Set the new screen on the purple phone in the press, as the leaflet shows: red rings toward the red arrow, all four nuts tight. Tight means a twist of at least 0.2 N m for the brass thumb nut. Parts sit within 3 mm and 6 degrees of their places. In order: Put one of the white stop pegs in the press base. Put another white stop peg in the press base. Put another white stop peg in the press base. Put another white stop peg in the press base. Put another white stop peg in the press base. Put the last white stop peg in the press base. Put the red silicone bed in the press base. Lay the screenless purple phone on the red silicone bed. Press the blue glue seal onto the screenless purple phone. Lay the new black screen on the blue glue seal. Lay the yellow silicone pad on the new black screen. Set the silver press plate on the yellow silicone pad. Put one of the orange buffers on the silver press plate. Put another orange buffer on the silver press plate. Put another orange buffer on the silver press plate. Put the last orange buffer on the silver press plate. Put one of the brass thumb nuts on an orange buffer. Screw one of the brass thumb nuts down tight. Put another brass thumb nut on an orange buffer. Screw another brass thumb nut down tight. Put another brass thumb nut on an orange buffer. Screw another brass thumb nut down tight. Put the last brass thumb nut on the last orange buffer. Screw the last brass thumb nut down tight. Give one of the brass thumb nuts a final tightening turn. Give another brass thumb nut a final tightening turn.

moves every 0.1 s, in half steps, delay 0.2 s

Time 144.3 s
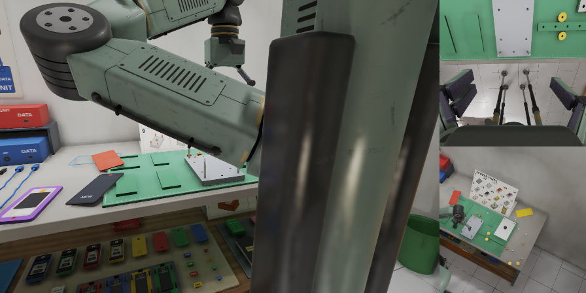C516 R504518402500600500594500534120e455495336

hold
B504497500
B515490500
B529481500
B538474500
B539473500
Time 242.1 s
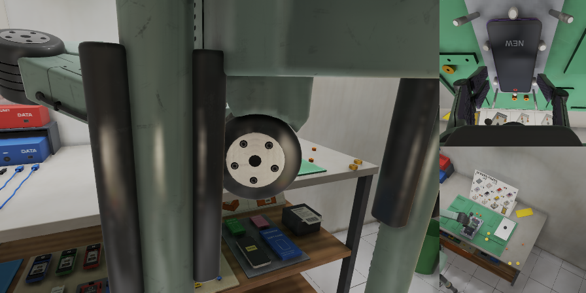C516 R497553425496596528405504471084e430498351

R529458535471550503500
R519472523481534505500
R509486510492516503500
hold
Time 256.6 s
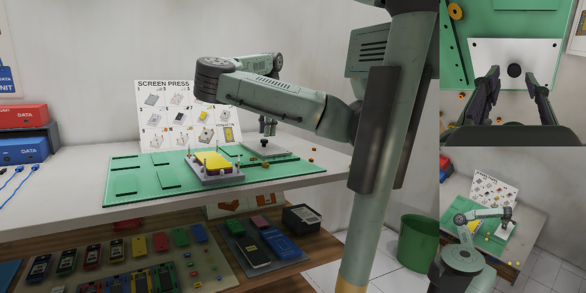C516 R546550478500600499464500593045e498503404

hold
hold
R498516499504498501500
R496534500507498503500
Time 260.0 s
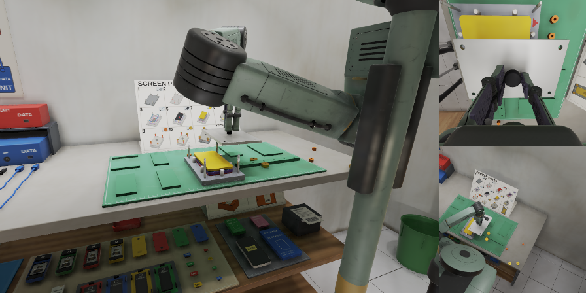C516 R507537437498600503464497593029e498498348

R474520472
R490516492499500502500
R499504497
hold
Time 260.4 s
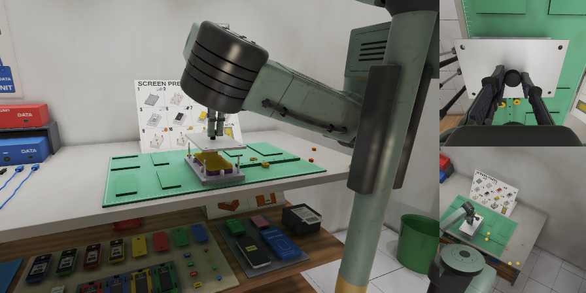C516 R496539425497600502463497593029e503499336

hold
R499510502501500498500
R497520501502500496500
R498526499
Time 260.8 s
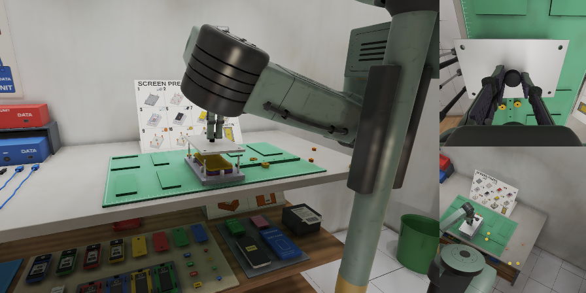C516 R496540424497600502463497593029e503500335

R501526498501500498500
R502526501
R500524500
R500524500
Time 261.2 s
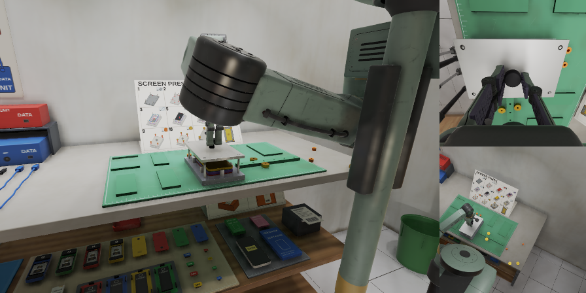C516 R496545424499600503463497593029e502503334

R501520498
R500510500
hold
R500498500
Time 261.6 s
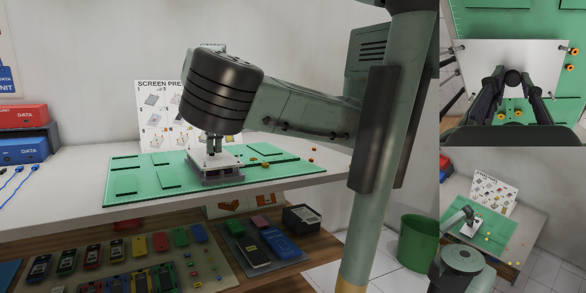C516 R496551424499600503463497593029e502506334

hold
R500502500500500500514
hold
R501500498
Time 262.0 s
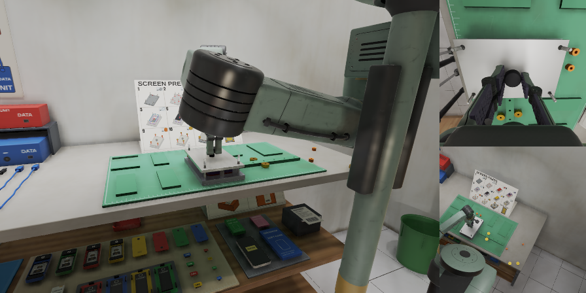C516 R496551424499600503463497593029e502507334

hold
hold
hold
R500482500
R498464504500500500485
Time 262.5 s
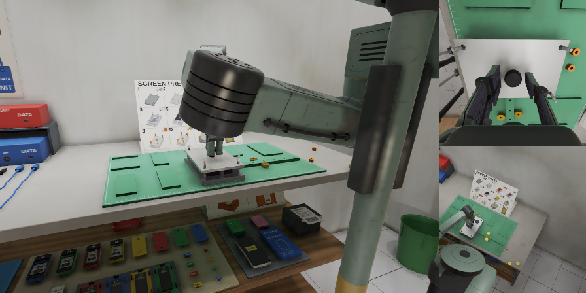C516 R496551424499600503463497593043e502507334

R490456524498502499500
R482464549
R475486572498504499500
R470508585498506499500
